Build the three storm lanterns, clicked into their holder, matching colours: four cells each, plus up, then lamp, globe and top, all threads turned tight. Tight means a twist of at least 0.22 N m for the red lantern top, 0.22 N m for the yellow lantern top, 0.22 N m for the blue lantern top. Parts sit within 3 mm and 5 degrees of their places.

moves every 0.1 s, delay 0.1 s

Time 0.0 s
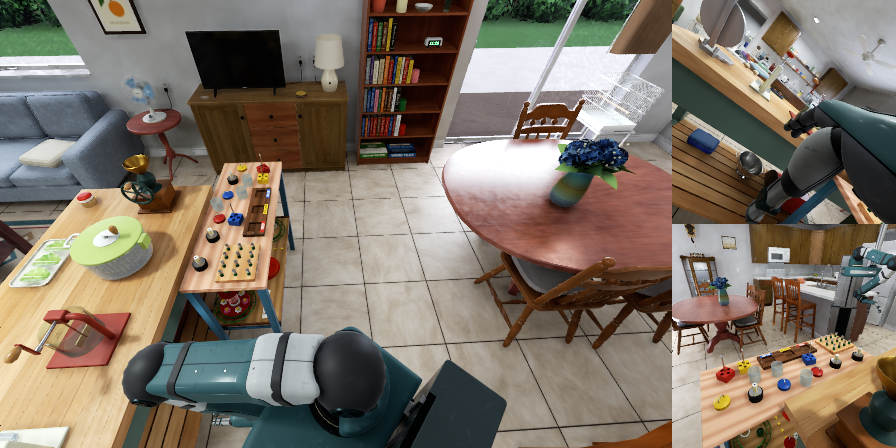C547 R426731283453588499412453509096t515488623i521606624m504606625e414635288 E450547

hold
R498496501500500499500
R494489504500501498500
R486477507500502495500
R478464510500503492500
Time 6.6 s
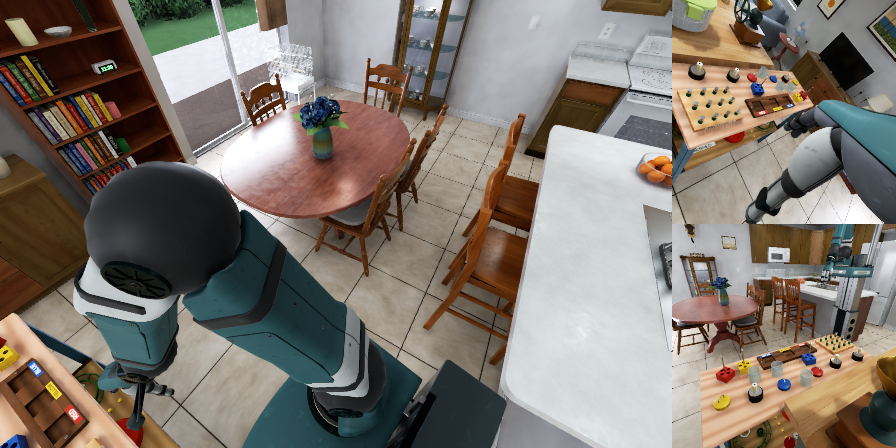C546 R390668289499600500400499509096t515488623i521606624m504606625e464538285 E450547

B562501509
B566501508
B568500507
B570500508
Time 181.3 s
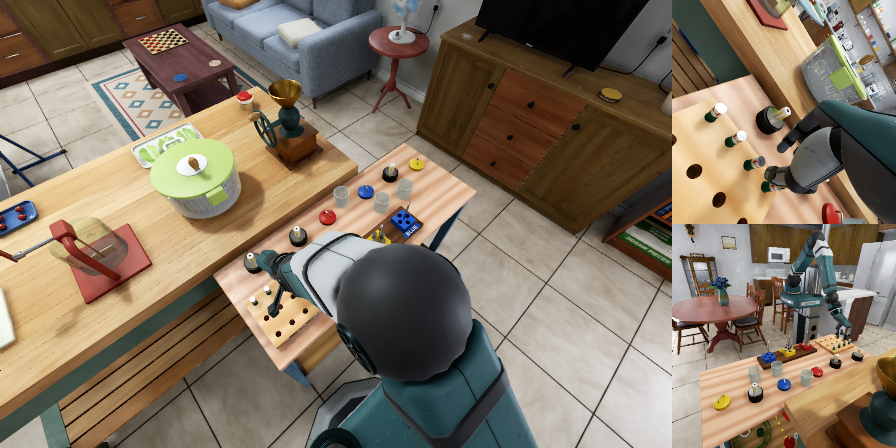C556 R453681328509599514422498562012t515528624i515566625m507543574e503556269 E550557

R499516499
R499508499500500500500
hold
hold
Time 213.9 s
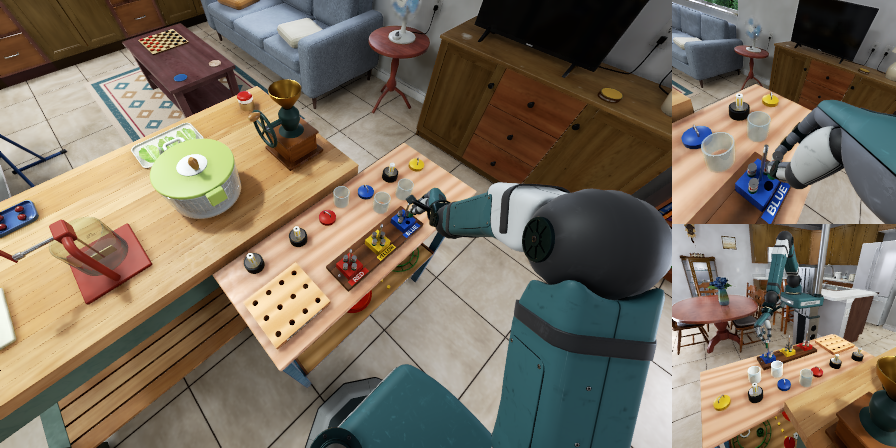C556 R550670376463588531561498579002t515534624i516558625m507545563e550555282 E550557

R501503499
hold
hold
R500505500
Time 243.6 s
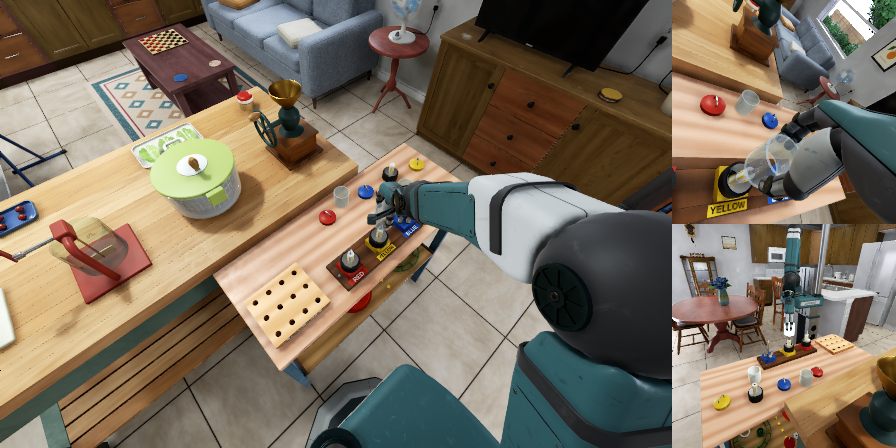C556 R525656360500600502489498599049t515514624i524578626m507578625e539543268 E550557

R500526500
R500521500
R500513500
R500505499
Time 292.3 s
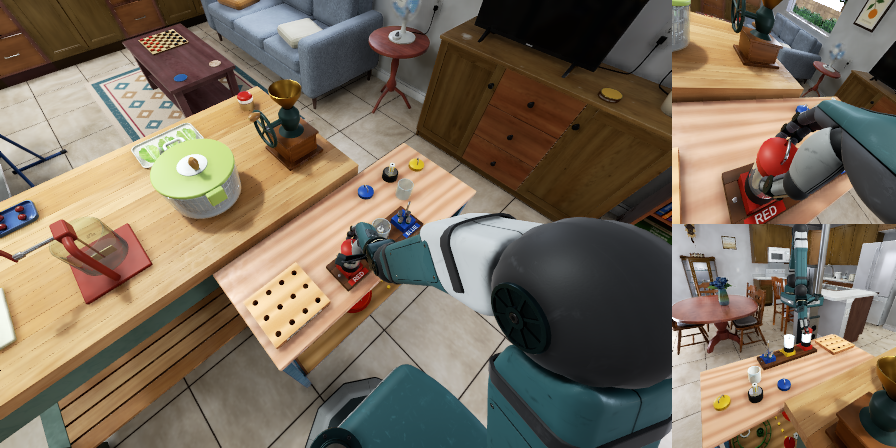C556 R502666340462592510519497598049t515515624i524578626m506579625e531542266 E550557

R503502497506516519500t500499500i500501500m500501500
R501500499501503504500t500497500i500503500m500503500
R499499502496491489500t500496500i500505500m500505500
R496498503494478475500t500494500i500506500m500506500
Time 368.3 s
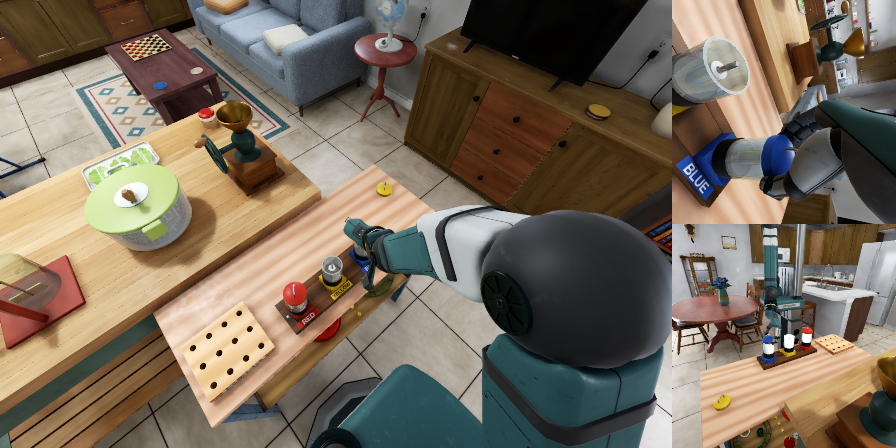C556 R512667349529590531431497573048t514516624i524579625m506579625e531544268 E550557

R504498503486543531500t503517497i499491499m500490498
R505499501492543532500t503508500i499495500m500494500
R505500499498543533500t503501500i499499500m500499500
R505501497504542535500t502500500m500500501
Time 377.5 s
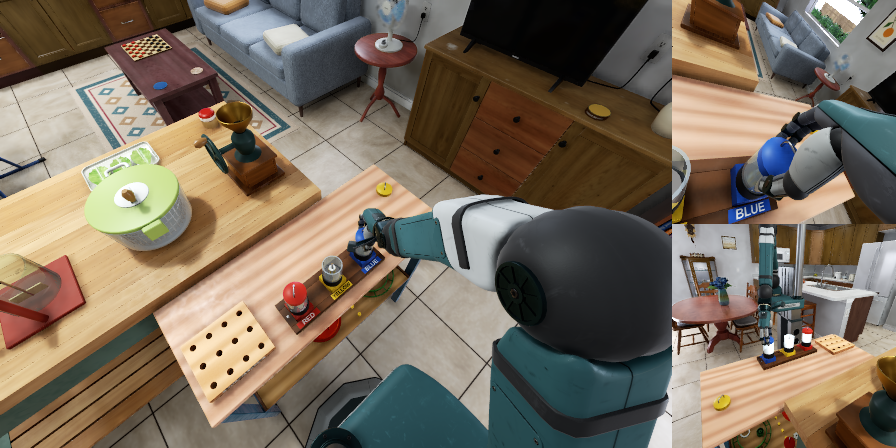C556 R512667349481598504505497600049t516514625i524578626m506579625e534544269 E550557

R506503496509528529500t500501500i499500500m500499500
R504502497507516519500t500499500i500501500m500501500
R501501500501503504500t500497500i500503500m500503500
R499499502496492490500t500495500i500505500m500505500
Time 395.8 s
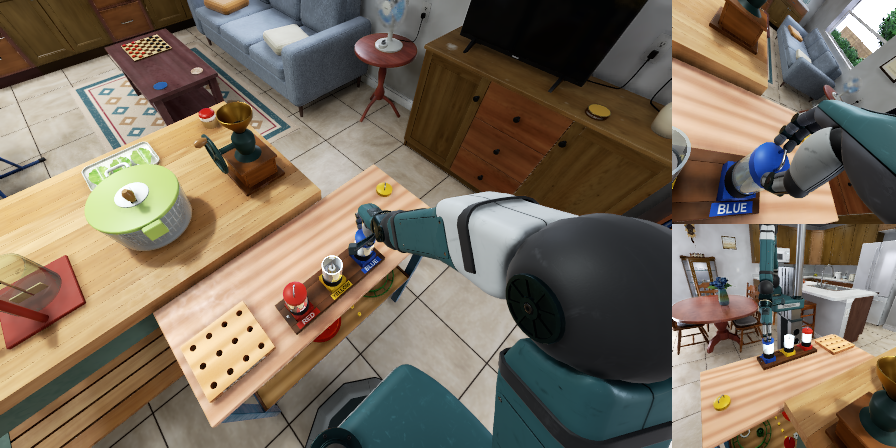C556 R512663350499600504479496598039t515519624i524573625m506574625e534542267 E550557

R500519500
R501522499t501507500i499497500m500496500
R501524499
hold
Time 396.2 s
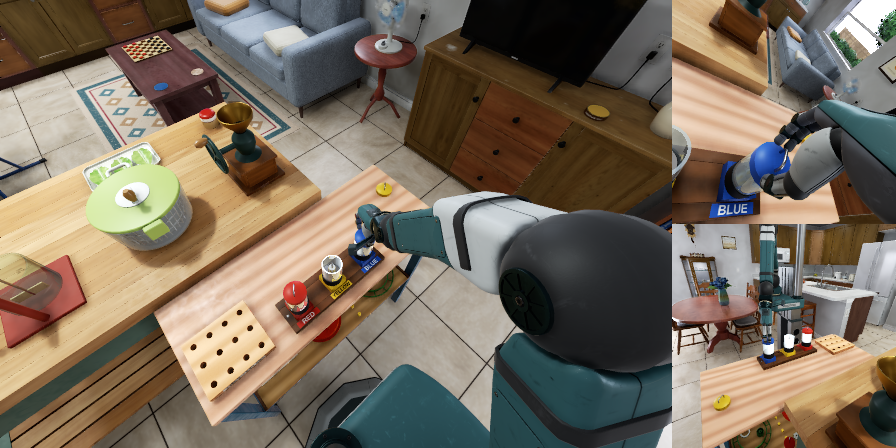C556 R512664351499600505479495598042t515518624i524573625m506575625e533543269 E550557

R500524499
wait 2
R501521499
R501518499
R500513499
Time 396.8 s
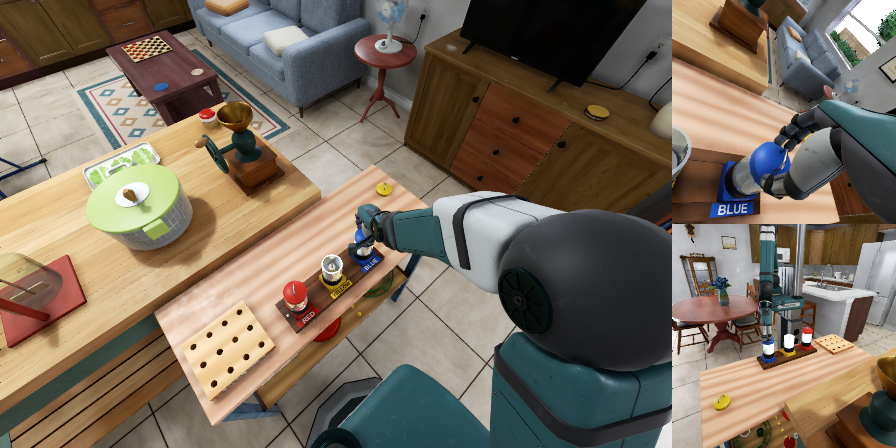C556 R512663351499600504479496598041t515518624i524572625m506575624e533543269 E550557

R500508499
R500505499
R500503499t500506499m500497499
Rt500501500i500499500m500499500
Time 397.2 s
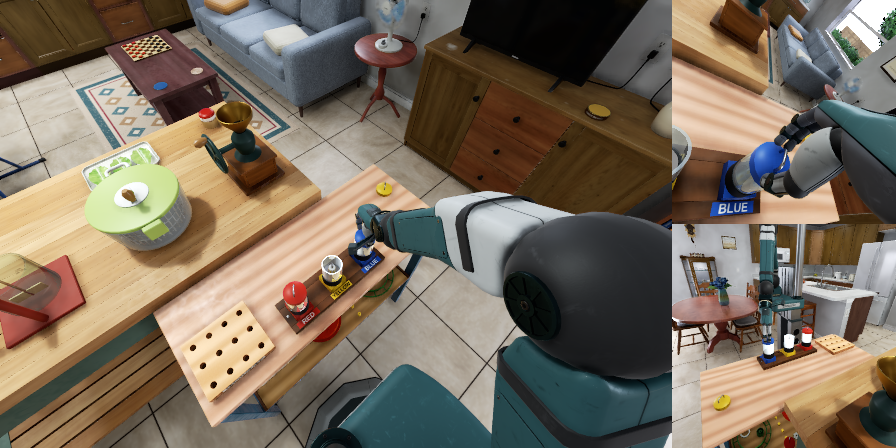C556 R512663350499600503479497598041t515519624i524572626m506576626e534542267 E550557

Rt500498500i500501500m500501500
Rt500496500i500504500m500504500
Rt500494500i500506500m500506500
Rt500489500i500513500m500508500
Rt500489500i500513499
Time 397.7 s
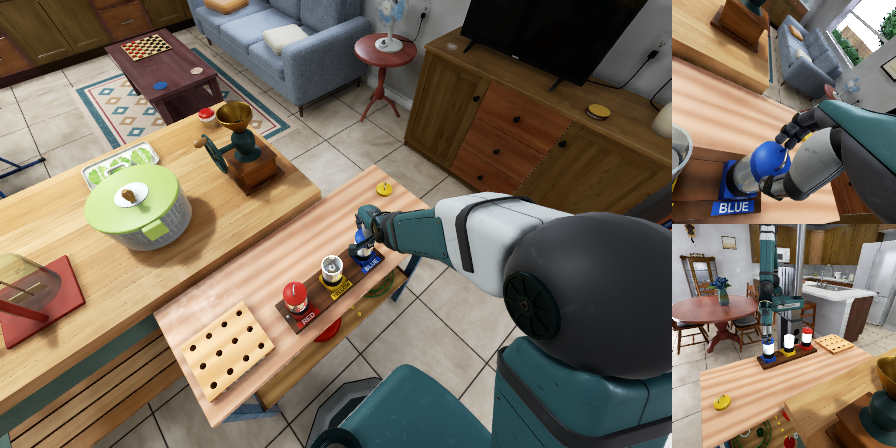C556 R512664349499600503479497598054t515512624i524580626m506582625e534543267 E550557

Rt500493500i500506500
Rt501500500i500500499
Rt500503500i500498500
hold
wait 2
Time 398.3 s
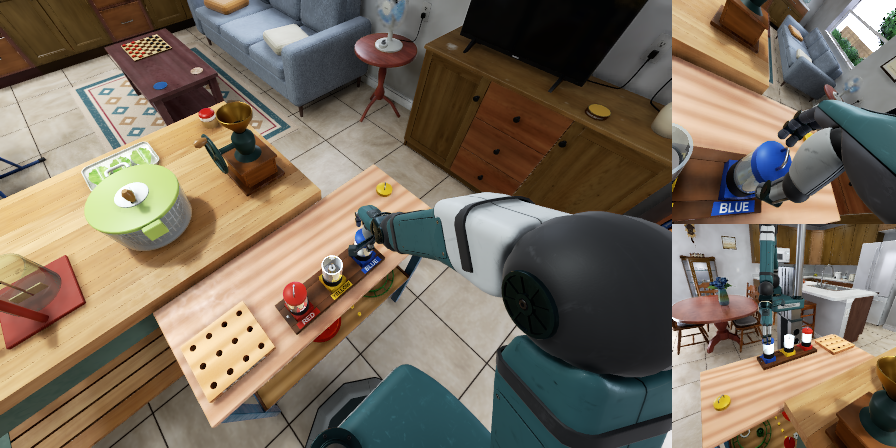C556 R512664349499600503479497598062t515508624i524585625m506585625e534543267 E550557

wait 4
R501503500
R501506500499500500500
R500507500
R500506500499500500500t500505500i500494500m500495500
R500504500
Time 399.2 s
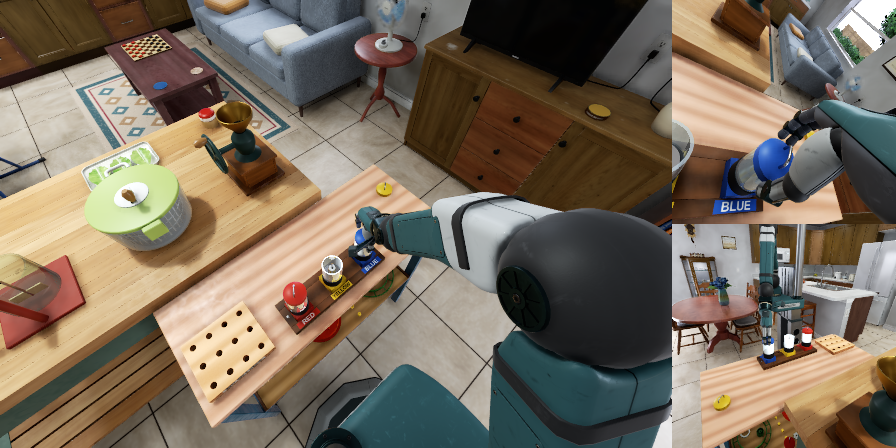C556 R512666349499600502479497598062t515508624i524585625m506585625e533544269 E550557

R500503500t500505500i500495500m500495500
Rt500501500i500499500m500499500
Rt501514499i499494500m500494499
Rt502533493i499484498m500485496
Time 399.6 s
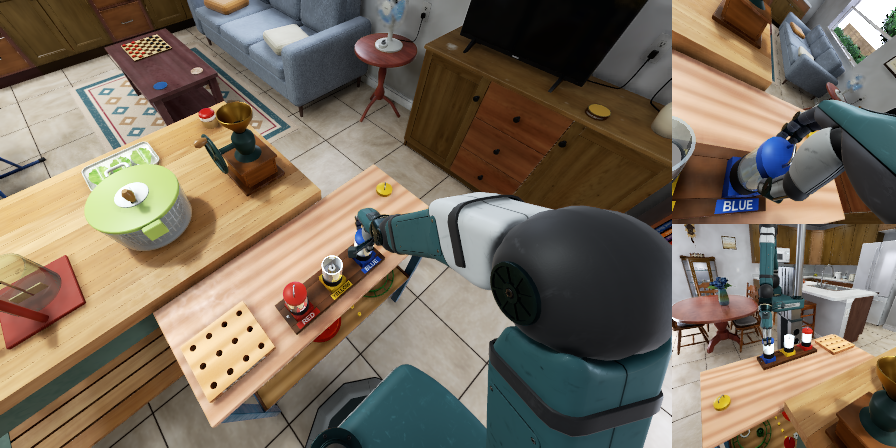C556 R512667350499600502479498598053t515512624i524580625m506580625e533544270 E550557

Rt504546484i498477495m499478493
R500498500t503538488i498482496m500482494
R500496501t502530492i498486497m500487496
R500496501t501521496i499490499m500490498
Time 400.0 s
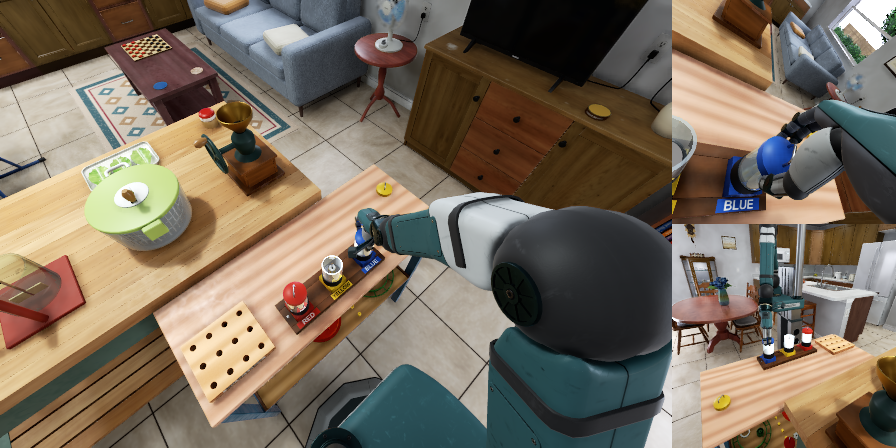C556 R512667349499600502479498598047t516516624i524578625m506578625e533544269 E550557

Rt500514498i499494500m500494499
Rt499506499i500498499m500498499
Rt499502499i500500499m501500499
Rt499502500
R501500500t500502500i500500501m500499500
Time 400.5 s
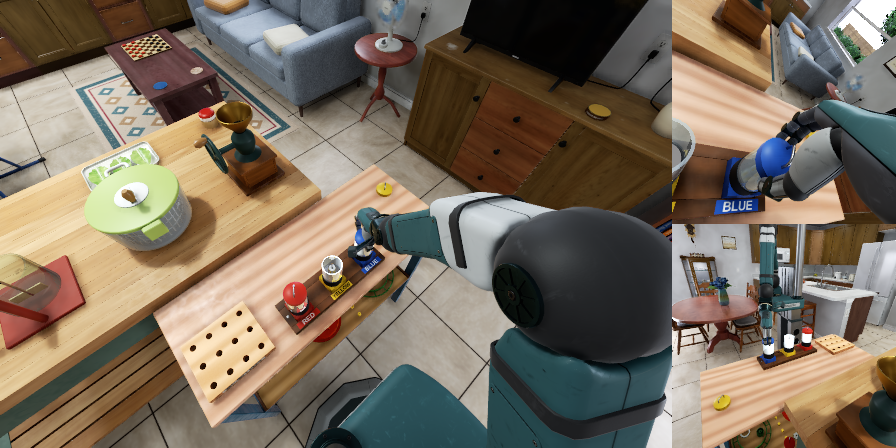C556 R512666349499600502479498598051t515513624i524578625m506579625e533544269 E550557

R501503500t500501500i500501501m499500501
Rt500498500i500503501m499503501
Rt500496500i500505500m500505500
Rt500493500i500506500m500506500
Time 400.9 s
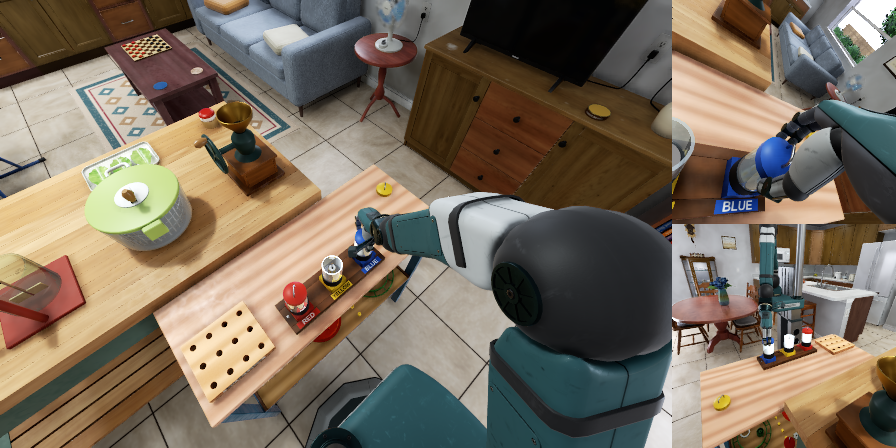C556 R512667350499600502479498598054t516512624i524581626m506581626e533544270 E550557

R500500499t499495500
R500493499t499499500
R500485500
R500477500m501500500
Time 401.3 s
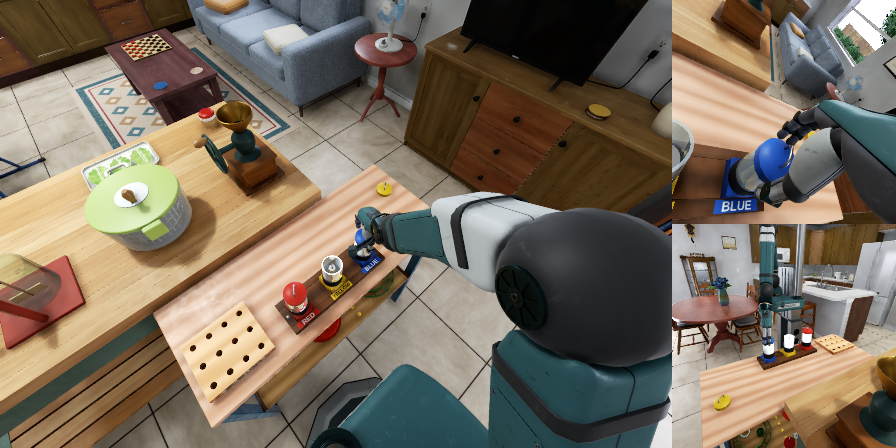C556 R512665349499600502479498598064t515507624i524586626m506585626e533544269 E550557

R500472501t500496500i500505500m501505500
R502473506
R505478513500501500500
R509489525500503500500
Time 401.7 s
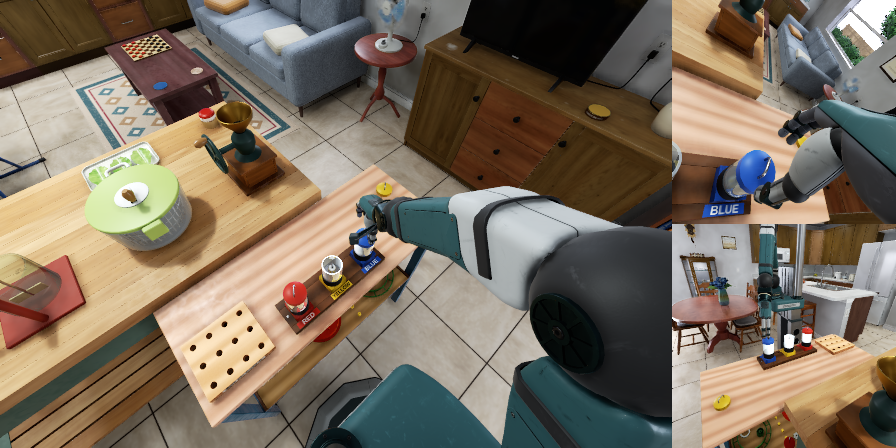C556 R513653353500600502480498598071t515504624i524590626m507590626e535539262 E550557

R513502537500504500500
R516515545500504500500
R518523549500505500500
R518527550500505500500
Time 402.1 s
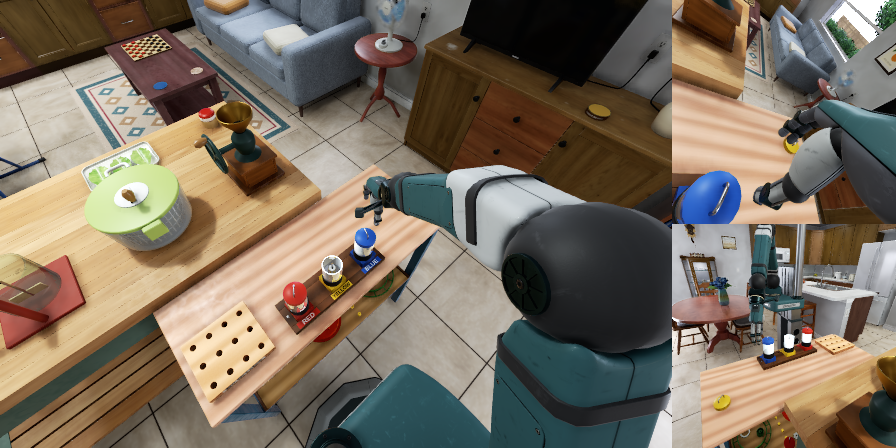C556 R518656368500600501485499599072t515503624i524590626m507590626e536545271 E550557

R518528551501504500500
R519528551501504500500
R519528550501504500500
R519529550501503500500
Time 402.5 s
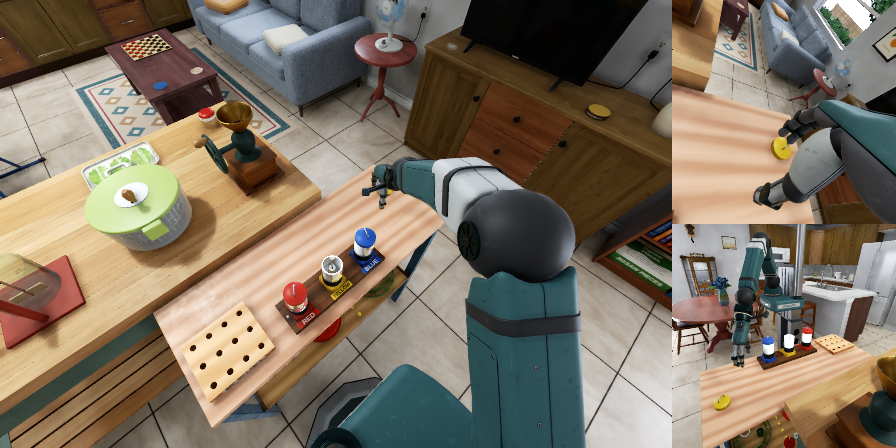C556 R525668390500600501492499600072t515503624i524590626m507590626e538562288 E550557

R519529550501503500500
R517526546502503500500
R515522539502502500500
R511516528
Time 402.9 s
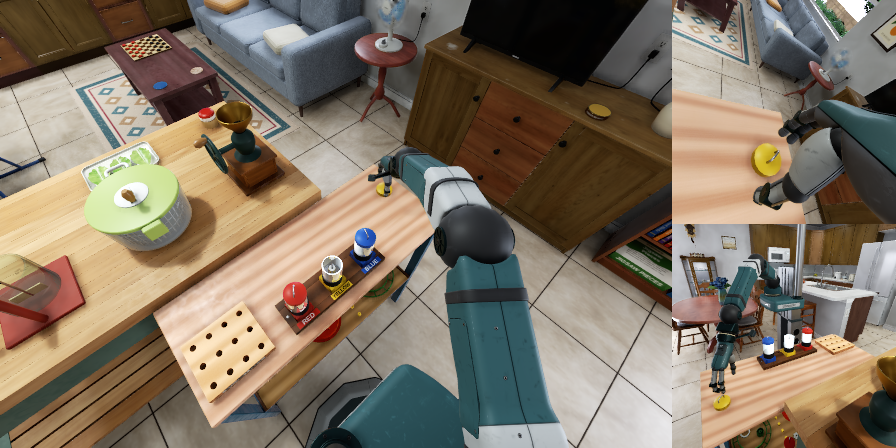C556 R533680410500600501496499600072t515503624i524590626m507590626e540586301 E550557

R507511518501501500500
R504505509
hold
hold
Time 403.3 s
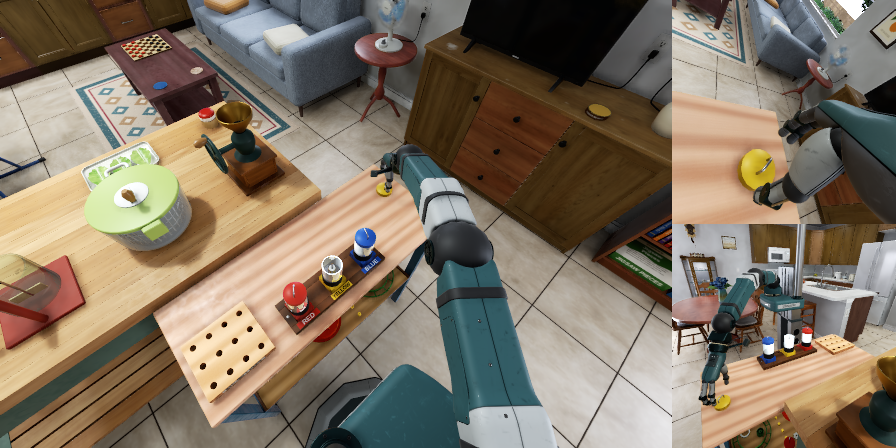C556 R535684417500600501498499600072t515503624i524590626m507590626e542602304 E550557

R500500500
hold
R500501500
R500504500
R500508501
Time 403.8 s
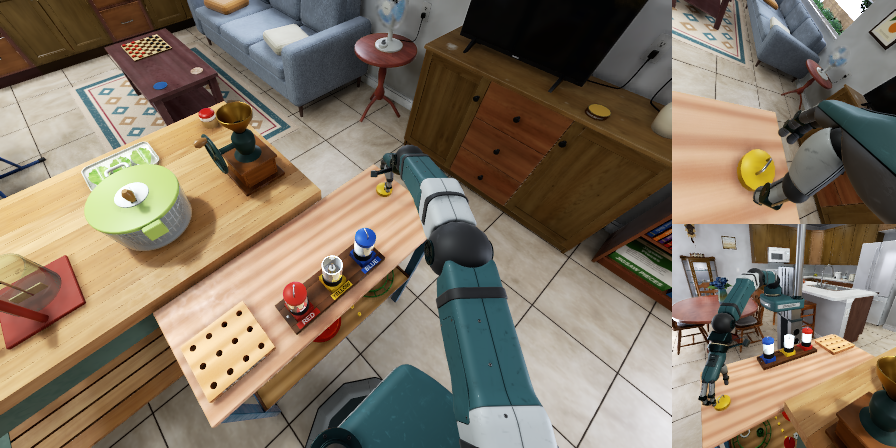C556 R535684418500600502498498600072t515503624i524590626m507590626e542602305 E550557

R500514501
R501517501
R501519500
R500519500
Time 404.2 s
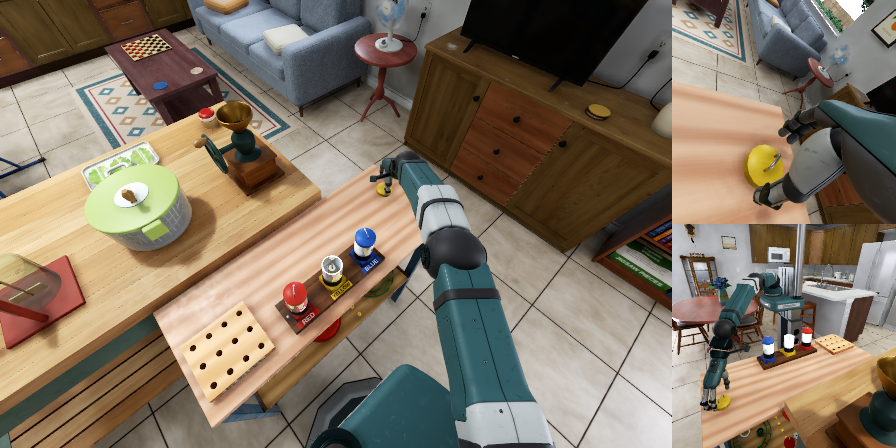C556 R535690418500600502498498600072t515503624i524590626m507590626e542607305 E550557

R500516500
R500511499
R500505500
hold
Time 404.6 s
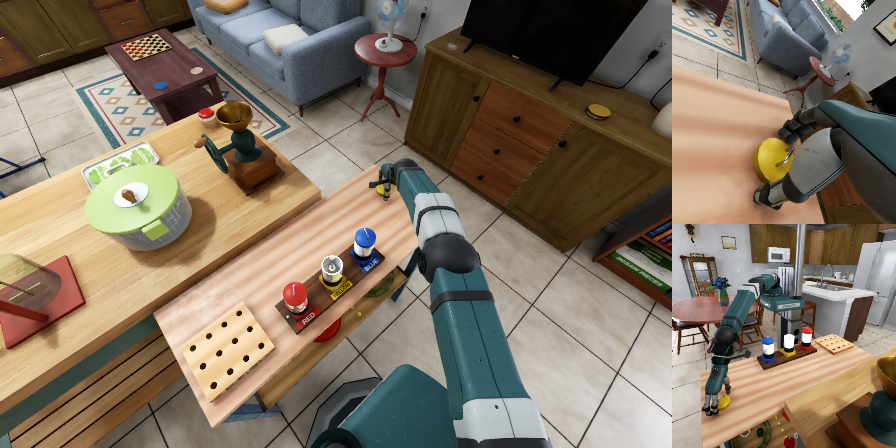C556 R535696418500600502498498600072t515503624i524590626m507590626e542613305 E550557

hold
Rt500505500i500497500m500495500
hold
Rt500505500m500495500
Rt500505500i500497500m500495500
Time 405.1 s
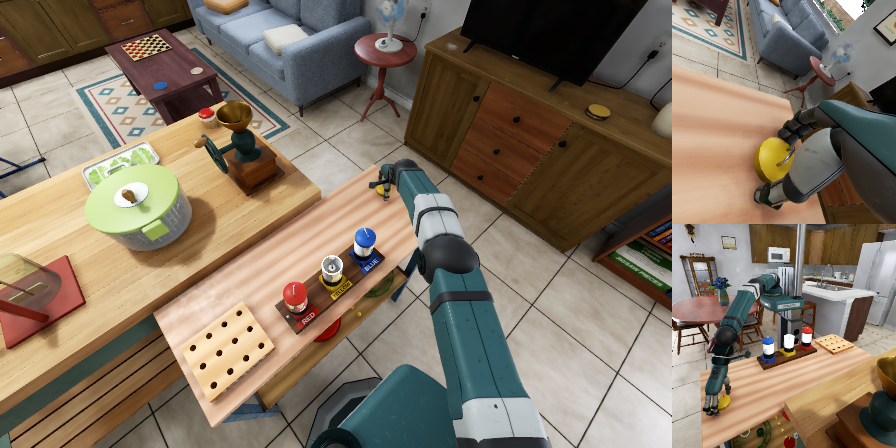C556 R535696418500600502498498600068t515505624i524588626m507587626e542614305 E550557

Rt500505500m500495499
Rt500505500i500497499m500495499
Rt500505500i500497500m500495500
Rt500505500i500496500m500495500
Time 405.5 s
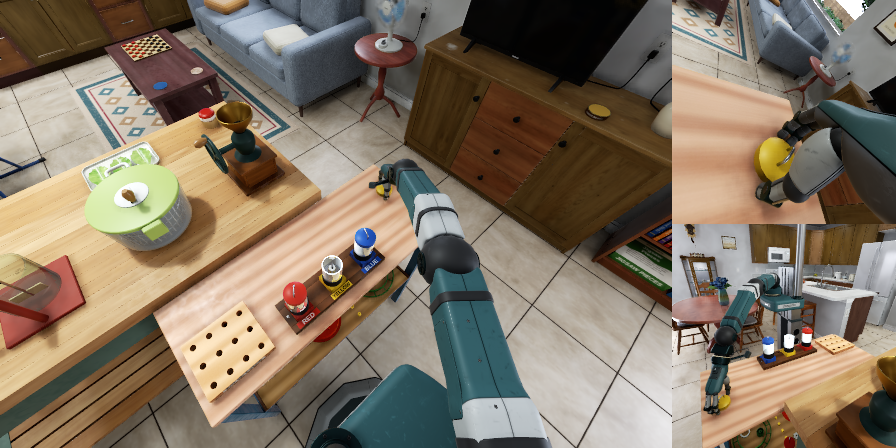C556 R535696418500600501498499600060t515508624i524585626m507581625e542614305 E550557

Rt500505500i500495500m500495500
Rt501500500i500495500m499500500
Ri500495500m500501500
Ri500495500
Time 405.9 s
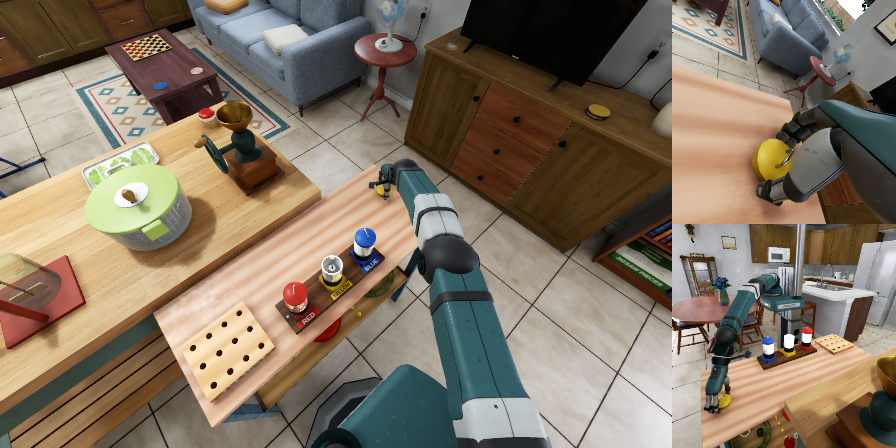C556 R535696418500600501498499600054t515509624i524580625m506578625e542614305 E550557

Ri500495500
Ri500494500
Rt500505500i499498500m500498500
Rt501511500i499497499m500496499
Rt501516499i499495499m500494499
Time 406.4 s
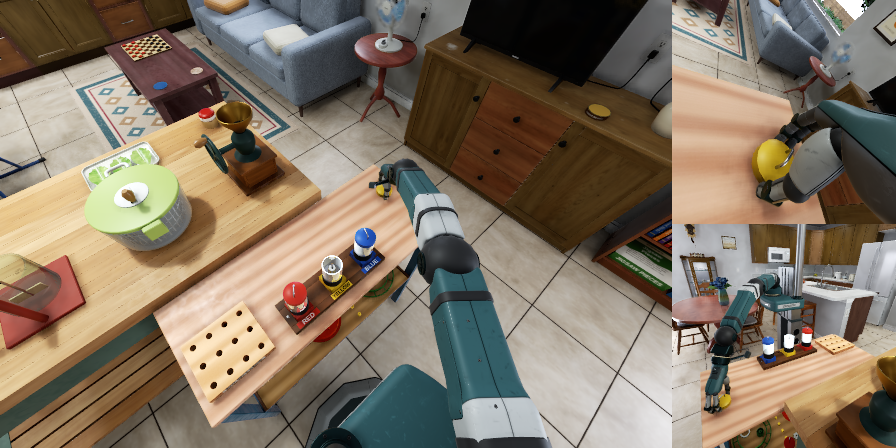C556 R535696418500600501498499600052t515509624i524575626m507578625e542614305 E550557

hold
R501499500t501515499i499493499m500494499
R501493500t501515499i499492499m500493499
R499485499
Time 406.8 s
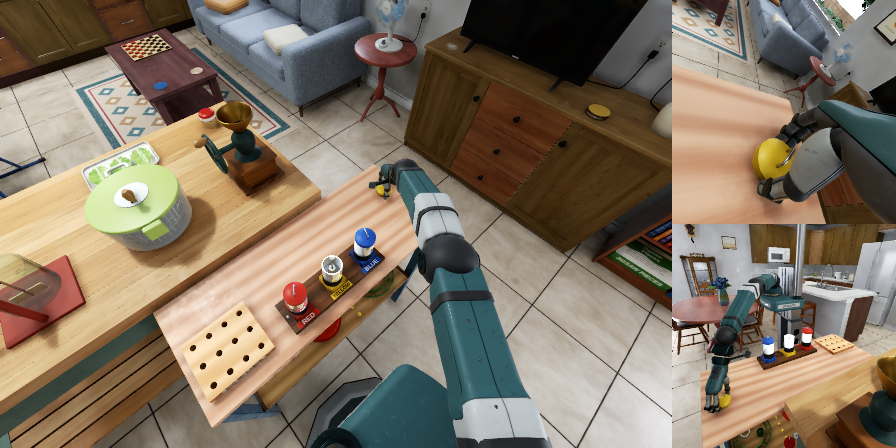C556 R535696418500600501498499600049t515512624i524575626m507577625e542613305 E550557

R492476491500499500500
R485470482500497500500
R476469472500496500500
R469473463500495500500
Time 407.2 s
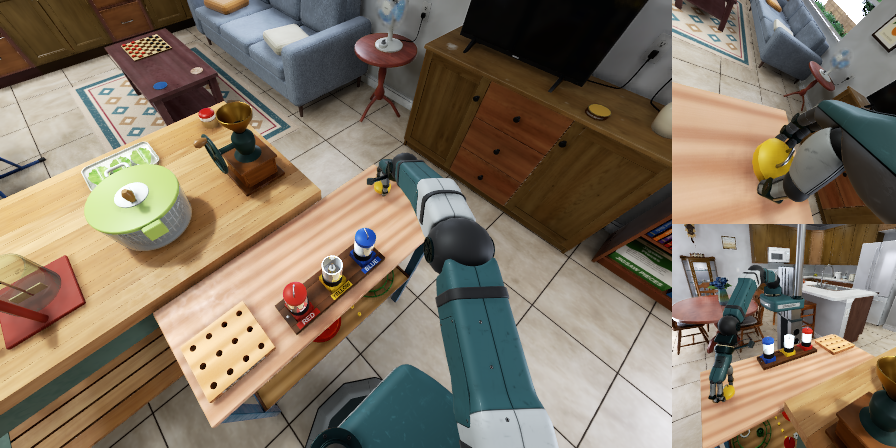C556 R531686412500600502495498600049t515511624i524575626m507577625e540598304 E550557

R465477458500494500500
R463480456499494500500
R464481454499494500500
R465482452499493500500
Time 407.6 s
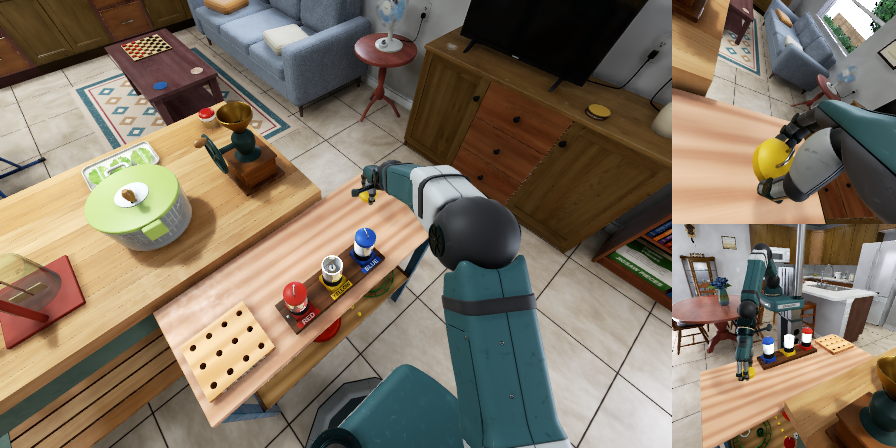C556 R516676394500600503486497599049t515511624i524575626m507577625e534574295 E550557

R467481450499493500500
R469481449499493500500
R472481448499493500500
R475481446498494500500
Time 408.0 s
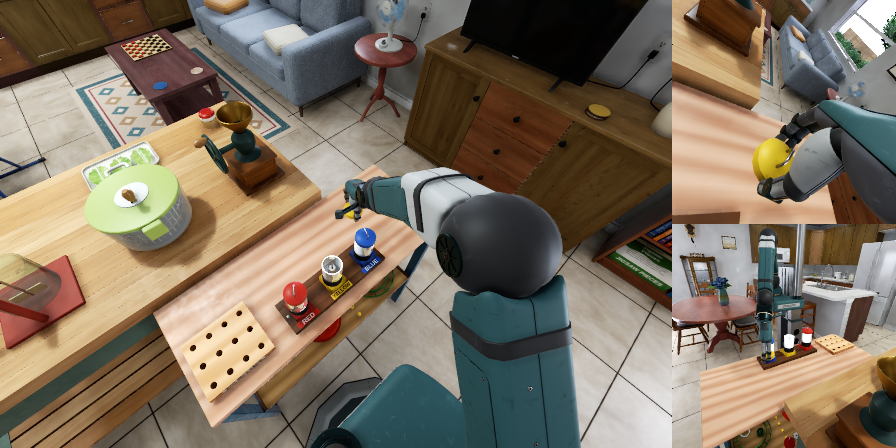C556 R502666370500600503475497597049t515511624i524575626m507577625e529554279 E550557

R478482445498494500500
R480482444499493500500
R482484445499493500500
R483488447499493500500
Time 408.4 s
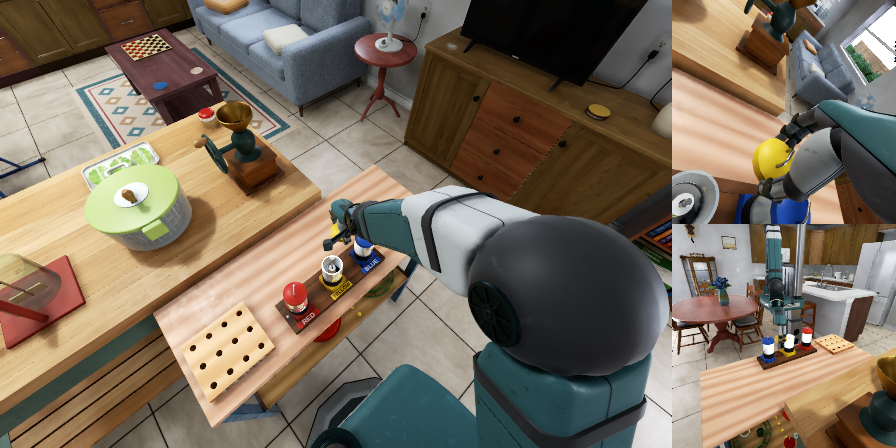C556 R495659349500600503466497594049t515511624i524575626m507577625e528544267 E550557

R486497455499494500500
R489506466499495500500
R492512480
R496514491
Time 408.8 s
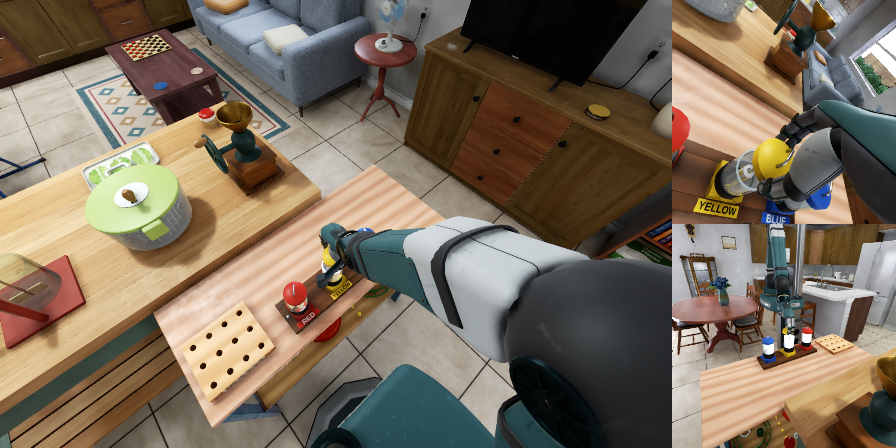C556 R490660331499600502459498591049t515511624i524575626m507577625e528538257 E550557

R498509497
hold
hold
hold
R499501501500498499500
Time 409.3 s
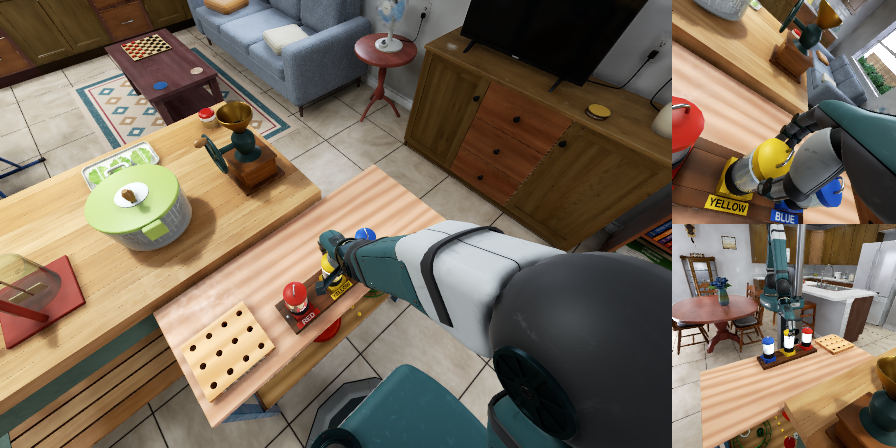C556 R490662330499600502459498591049t515511624i524575626m507577625e527538258 E550557

R498503502501496497500
R499503501501497498500
R500502501
R500503500
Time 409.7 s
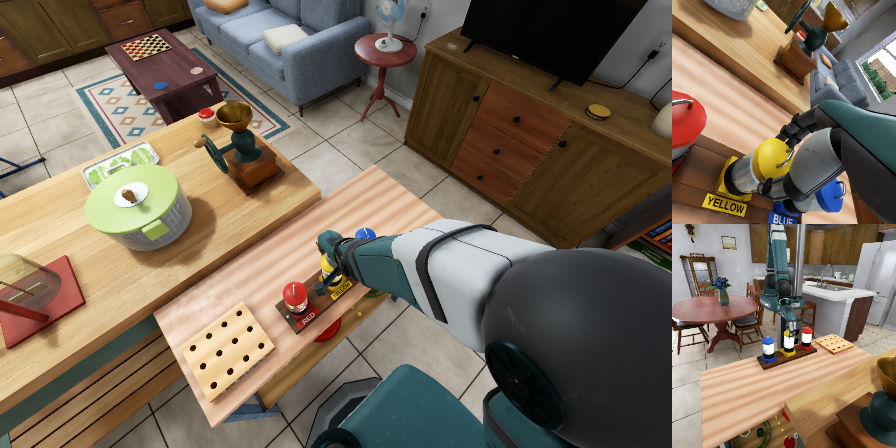C556 R489663330502600502455499589049t515511624i524575626m507577625e526539259 E550557

R500504500
R500503500
hold
hold
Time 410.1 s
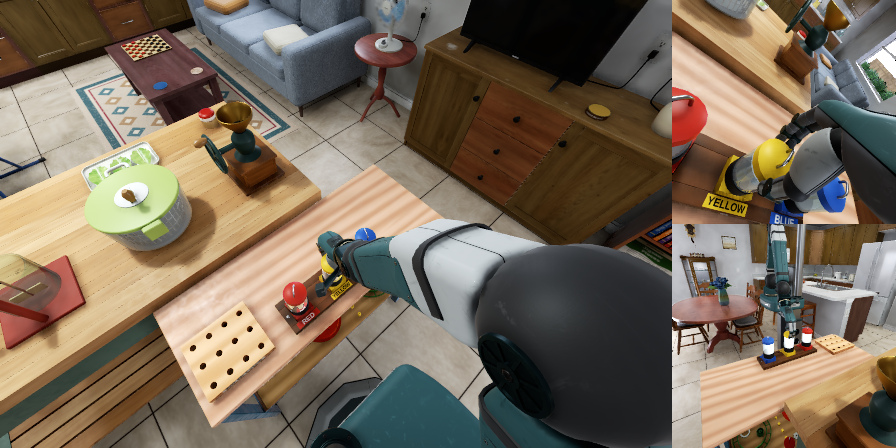C556 R489665330502600503455498589049t514511624i524574626m507576625e526540260 E550557

R500501500
R500502500500501501500
R500502500499505504500
R501502501497511508500
R503502501495519513500
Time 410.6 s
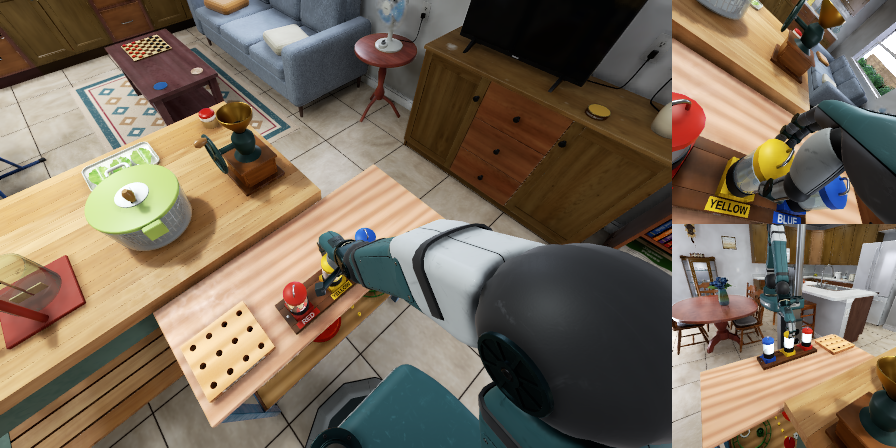C556 R489665330498600502460498592049t513511624i524574626m507576625e526540260 E550557

R504502500495525518500
R504503499497527521500
R504503499498526523500
R503503498501525524500t504515499m500494499
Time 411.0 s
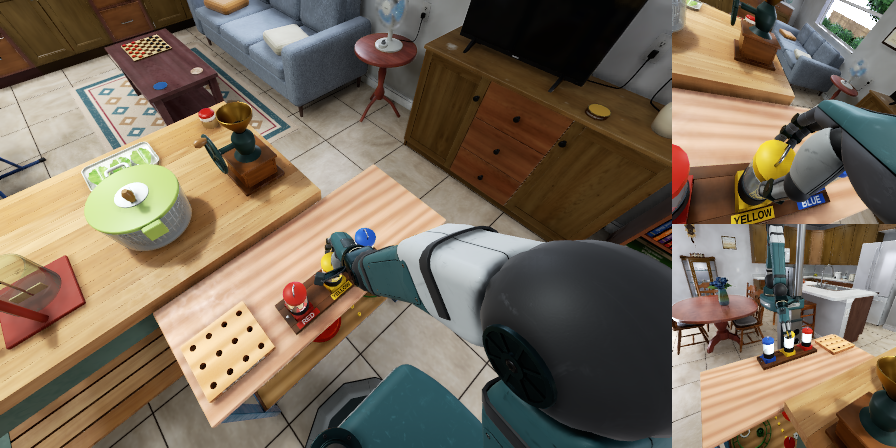C556 R490665330471596501496498600049t513511624i524575626m506576625e526540260 E550557

R503503497503523525500t503511499i500494499m500496499
R503503498504518521500t500504500i500498500m500499500
R503503499504512515500t499499500i500501500m500501501
R501501499502506509500t499497500i499503500m500503501
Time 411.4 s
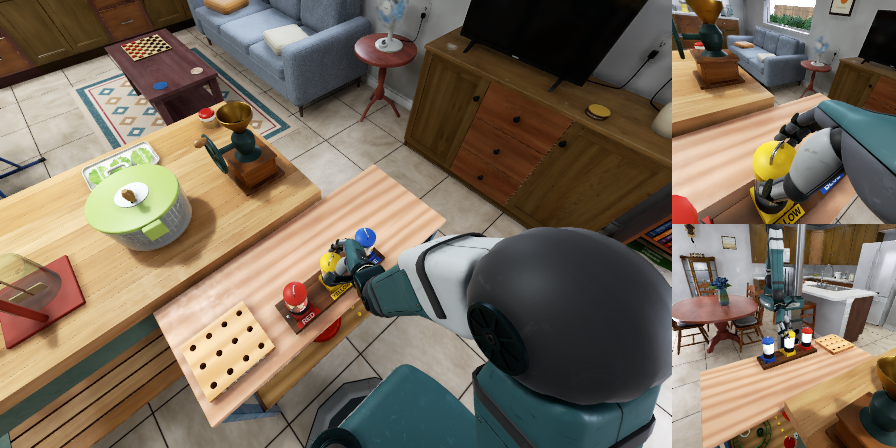C556 R490665330445582517526498597051t514510624i525576626m506577625e526542264 E550557

R500501499501501502500t499500500i499501500m500501500
R500500499499495493500t500498500i500502500m500502500
R499499499496489485500t501497500i500508500m500506500
R496497501496478474500t502500500i500508499m500507500
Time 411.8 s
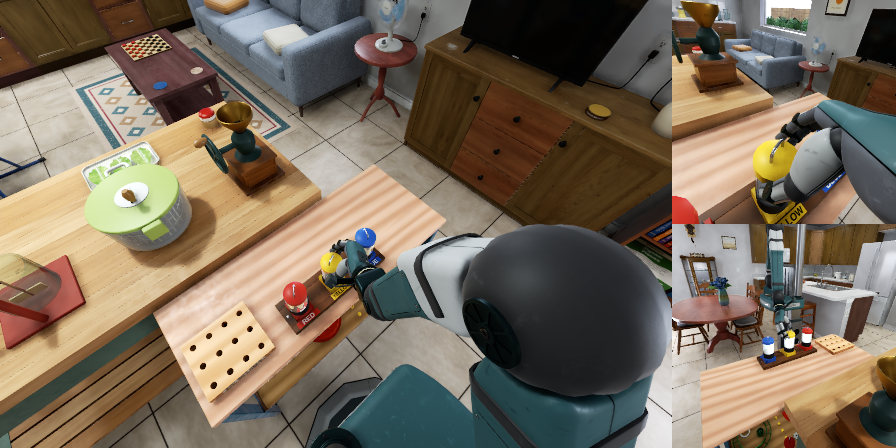C556 R490666330447583515524498597057t513508624i524579626m506580625e526543265 E550557

R494497502498466466500i500505499
R494497501502460465500m500502500
R494498500507457467500t501501500m500499500
R495499498512456470500m500499500
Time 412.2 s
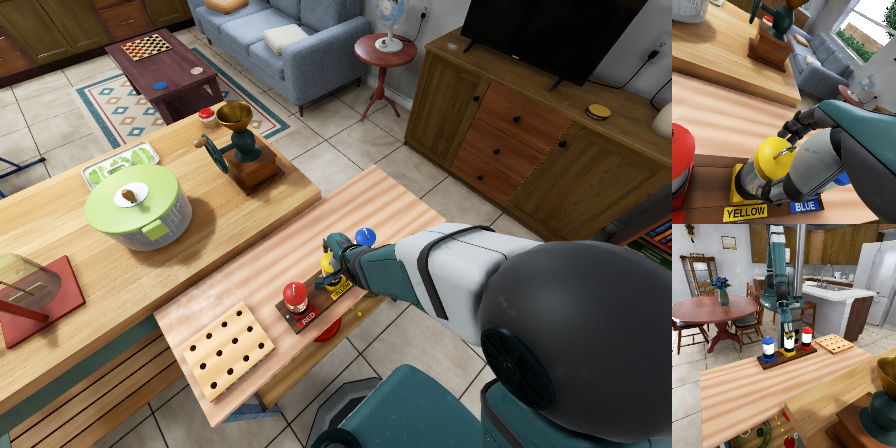C556 R490665330489599500472497596063t514508624i524585625m506586625e526540260 E550557

R495501496517456472500
R497502494523458474500
R498503493527462477500t500505500i500495500m500495500
R499502494524472483500
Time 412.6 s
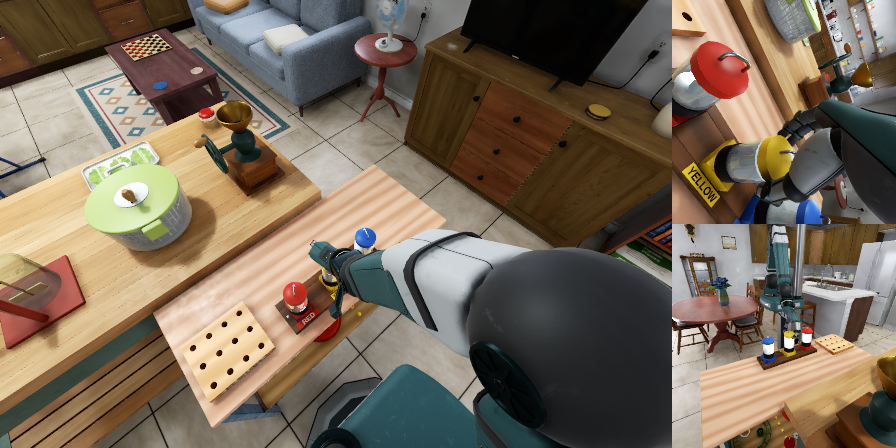C556 R490666329521592533419498559062t515508624i524585625m506585625e524540259 E550557

R499502496517483490500t500505500i500495500
R499500500503497498500t500503500i500499500
R500499502490510506500t500508499i499497500m500497499
R501498505479524515500t501514499i499495500m500495499
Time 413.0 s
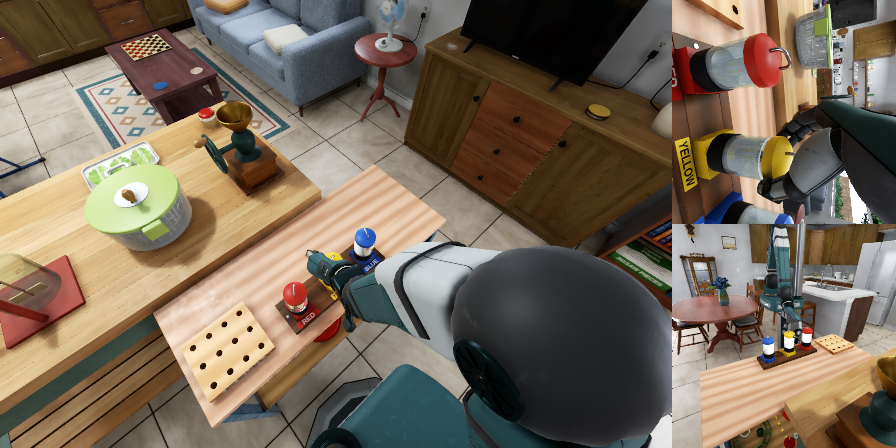C556 R489666329523583551410499543054t515512624i524580625m506581625e522541260 E550557

R501497506473534521500
R502497506475540524500t502514499i500493499m500493499
R504498505480543527500t503513499m500494499
R505499503485544530500t502510499i500495499m500496499
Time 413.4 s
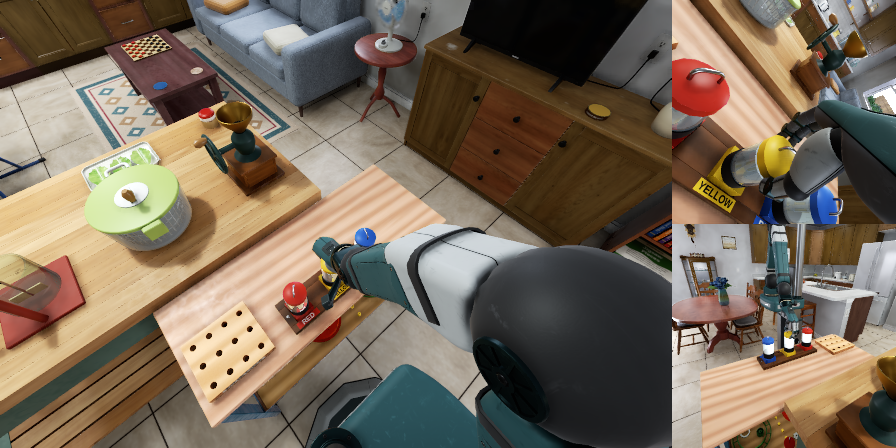C556 R490666329508599508444498583050t514514624i524579625m506579625e525540259 E550557

R506500501490544532500t502508499i499497500m500498500
R506502499496542535500t502506499i499498500m500499500
R507503498500538536500t501504500i499499500m500499500
R506503498503528530500t500501500i500499500m500499500
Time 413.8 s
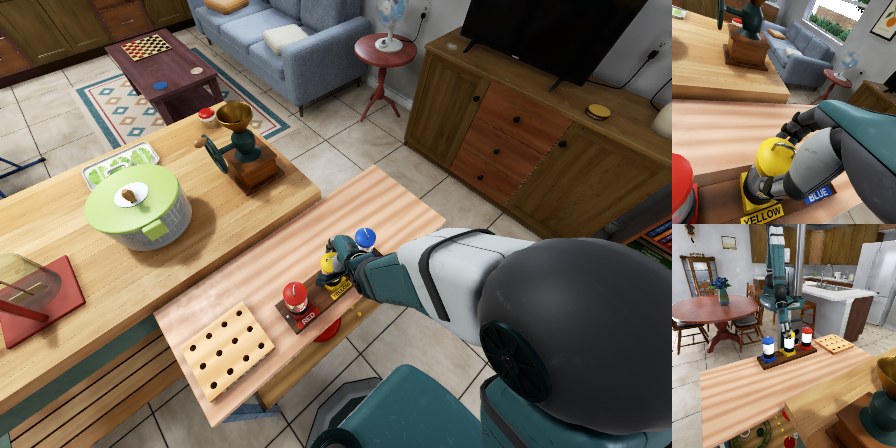C556 R490666330461592505507497600050t515514624i524579625m506579625e527540261 E550557

R504502498504517521500t499498500i501500500m500500499
R503501499503508511500t499497500i500502500m500503500
Rt500495500i500504500m500505500
Rt500496500m500504500
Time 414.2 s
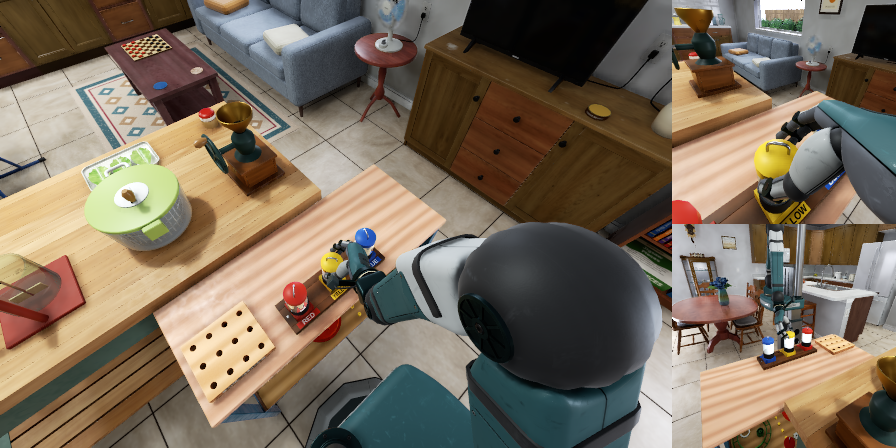C556 R490666330441578520530498595055t515511624i525581625m506581625e526543266 E550557

Ri500503500m500502500
R500500500499499499500t500499500
R499499500498495492500
R498498501497488484500i499500500m500501500
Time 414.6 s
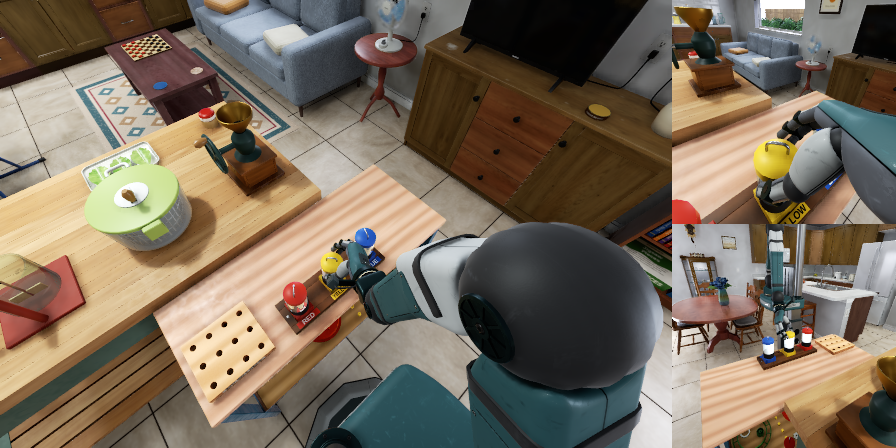C556 R491666329443580518528499596061t515508624i525584625m506584625e526543266 E550557

R496497502497477474500t500501500
R494497503498467466500
R494497502502460465500
R494498500507458467500
